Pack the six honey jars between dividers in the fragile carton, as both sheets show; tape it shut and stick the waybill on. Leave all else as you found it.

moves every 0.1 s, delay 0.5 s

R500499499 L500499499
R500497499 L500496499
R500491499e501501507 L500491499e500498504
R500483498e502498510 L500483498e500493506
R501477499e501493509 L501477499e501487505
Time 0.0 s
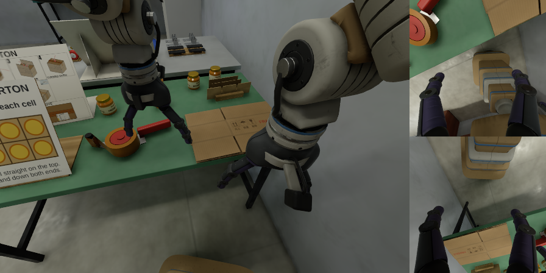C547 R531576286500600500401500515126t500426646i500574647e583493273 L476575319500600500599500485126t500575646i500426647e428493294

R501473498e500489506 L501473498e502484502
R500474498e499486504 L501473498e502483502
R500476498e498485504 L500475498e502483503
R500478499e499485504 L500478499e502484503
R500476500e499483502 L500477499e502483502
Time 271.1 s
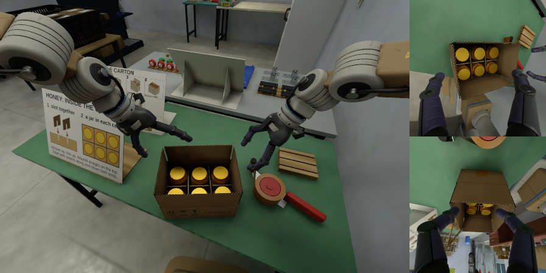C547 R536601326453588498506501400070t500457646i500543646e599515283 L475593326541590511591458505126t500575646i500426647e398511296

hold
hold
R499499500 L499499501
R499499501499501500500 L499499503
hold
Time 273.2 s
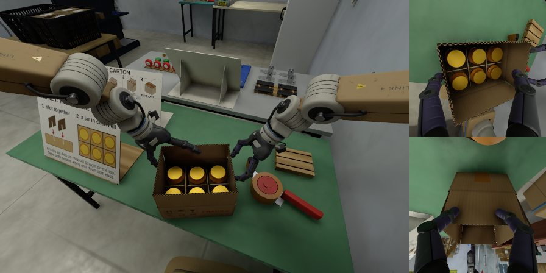C547 R528616326453588498505500400070t500457646i500543646e595527288 L483609327542590510591458504126t500575646i500424646e406519303

R499521499 L513532500500500517500i500511504
R505518499 L509531499500500519500
R507513499 L505526498500500518500i500506502
R506508499 L502522498500500517500
R504505499 L500514497500499513500i500503502
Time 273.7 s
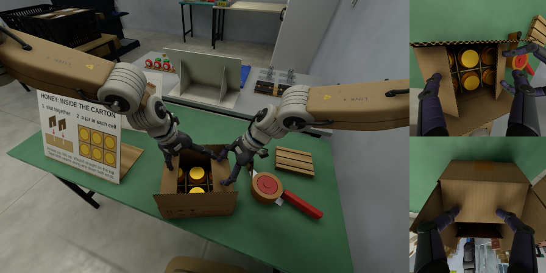C547 R518624326453588497505500400070t500456646i500543646e586533291 L494616328534594510594466504126t500575646i500422645e422521309

R503503499 Li500502501
R508488499 Li500500501
R518463500 L498501499i500499500
R524443499
R525438497 Li500498499
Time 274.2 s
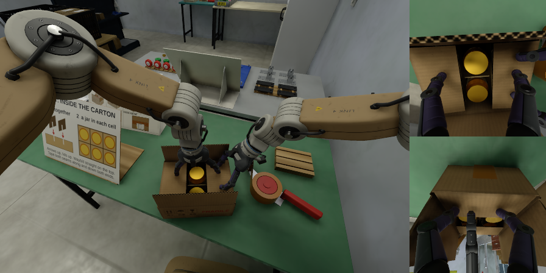C547 R518630326452588498505500400070t500456646i500543647e585538291 L497630328502600508600497504126t500574646i500430648e451527310

R516450483 Li500498498
R502469461e520474485 Li500497498
R490487443 Lt500500499i500497498
R484495435 Li500496498
R482496433
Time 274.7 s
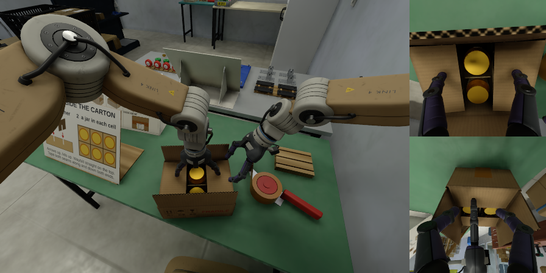C547 R526615326453588499505501400070t500456646i500543647e592529289 L497631327499600509600500505126t500574646i500430649e455528309

R482497432e498493498 Li500497499
R485508444
R491526467 Li500498500
R496529488 L498501499t500500501
R498517496 L498501499
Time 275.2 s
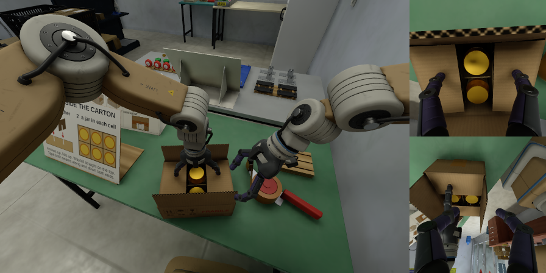C547 R524604302453588499504501400070t500456646i500543647e602517282 L497631327500600509600500505126t500574645i500427646e455528309

hold
hold
hold
Li500500501
hold
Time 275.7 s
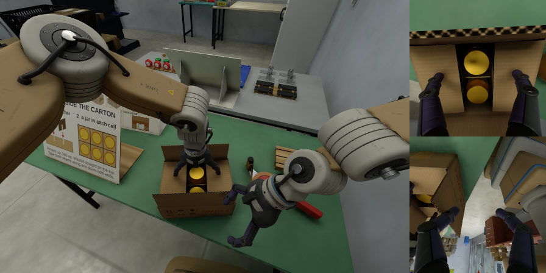C547 R519613284453588498505501400070t500456646i500543647e600521285 L497631327500600509600500505126t500574646i500425646e455528309

R499498500
Li500501500
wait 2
R499500514 Li500501500
R498501529
R498503534
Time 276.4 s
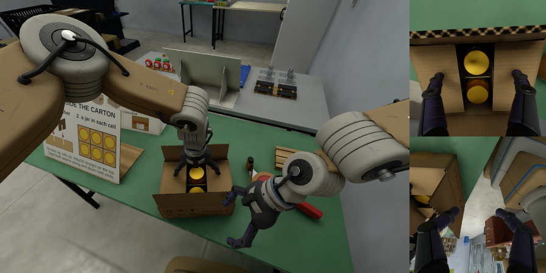C547 R519613284453588498505501400070t500456646i500543647e599522285 L497631327500600509600500505126t500574646i500425647e455528309

R498507531e494505504
R498513528 Li500502500
R498520524t500493501
R499525516t500492501
R499528508t500491501 Li500502501
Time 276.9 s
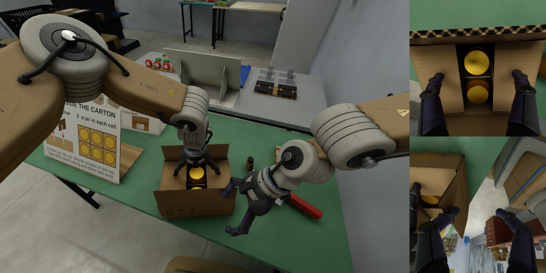C547 R519613291453588498505500400068t500458646i500543647e599523286 L497631328500600509600500505126t500575646i500425646e455528309

R500526500t500492501
R500523495 L498497499
R500515494 L494478501i500503502e495484498
L490457504t500499500e488468495
Rt500501500 L488444505i500500501
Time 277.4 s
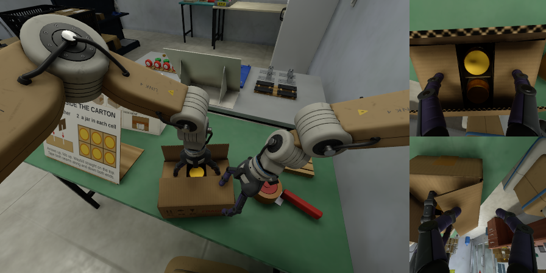C547 R518622303452588498505501400068t500459646i500543647e596529288 L497631328500600509600500505126t500575646i500425646e455528309

Rt500502500 L488444506i500499500
Rt500503500 L490456515504500501500t500501500i500499499
Rt500504500 L491471525510500501500
Rt500505500 L493486534515500501500
Rt500506500 L494498537517500501500
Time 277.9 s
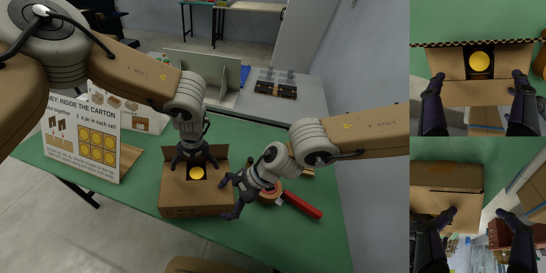C547 R518629303452588499505502400075t500452646i500543647e595535289 L495620329500600509600500505126t500574646i500427647e452521308

Rt500506500 L496516527513500501500
Rt500507500 L498529511508500500500
Rt500507500 L499525490504500500500
Rt500508500 L500513473
L501506467
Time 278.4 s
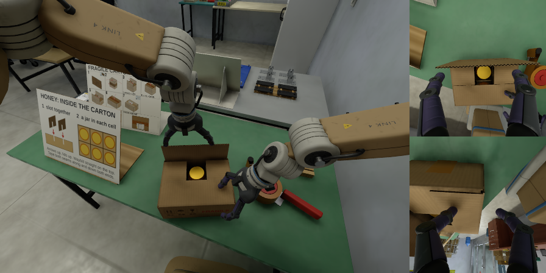C547 R518629303452588500505502400074t500452646i500543647e595535289 L491604339499598521600500505126t500575646i500427647e447509305

Rt500508501 L501508468t500499500e507501499
Rt500509501 L501514471e510505500
Rt500509500 L501519475
L501524482
R500503495t500509500 L500527490t500499500e505526507
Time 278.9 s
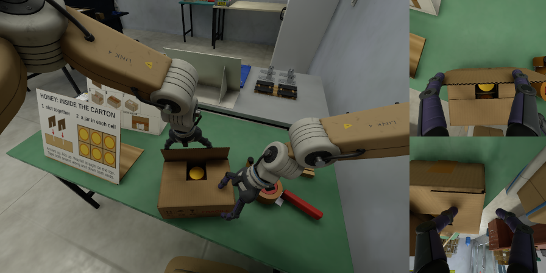C547 R518629303452588500505503400073t500454646i500543647e595535289 L490614340498594534600500505126t500575646i500426647e449514306

Rt500508500 L500527497e499530509
R501500495 L498520503i500501501
R505487493 L494498506t500497501
R509471490 L489475507i500503502
R512461490t500502500e513471490 L487462507t500496502
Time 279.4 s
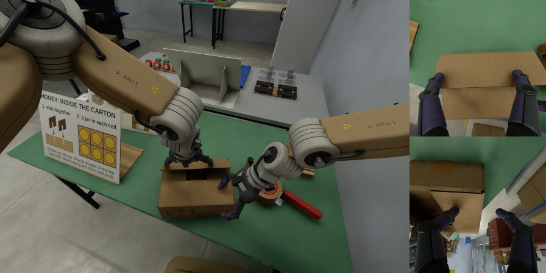C547 R518629303452588500505503400070t500456646i500543647e595535289 L490623330498594534600500505126t500576646i500425646e453518307

R512458490t500498500e516467487 L486458506
R512459490t500494500 L486459506t500499501
R511461491t500493500 L488461506t500501499i500499499
R507474494 L492475504t500502499i500499499
L497490501
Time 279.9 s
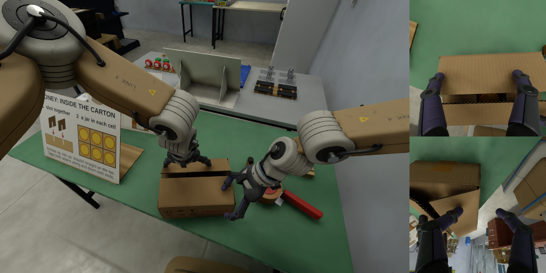C547 R520624301452588499505502400063t500464646i500543647e598531287 L488624331498594534600500505126t500575645i500425647e450522309

hold
hold
R511493508504490492500t500494500i500506500
R523489517508480485500t500481500i500518500
R536494521508475480500t500472500i500525500
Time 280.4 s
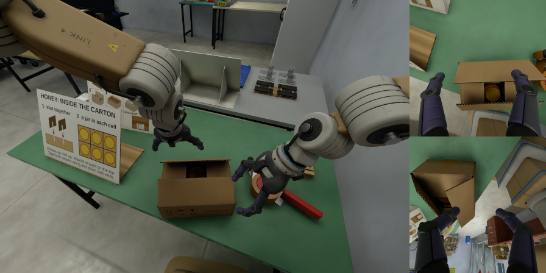C547 R526605298453588499505501400069t500457646i500543647e605517281 L482605335498594534600500505126t500574646i500426647e440509305

R544506519505476478500t500480500i500523499
R547513517502476479500t500490500
R545517515501475481500t500495499e476501509
R538517512501475486500e485511510
R532518511500473489500e491517511
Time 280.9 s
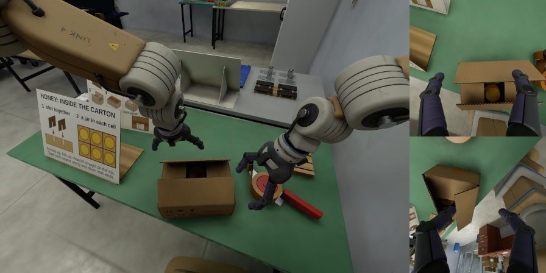C547 R533603302465594497523506403092t500445647i500554648e602512280 L482605335498594534600500505126t500575646i500426647e440509305

R524518510500471493500t500501500e494523512
R517517510500471496500e496521510
R513518510500470498500e497522509
R509518510501469499500e498522508
R505517510501469501500e499519506
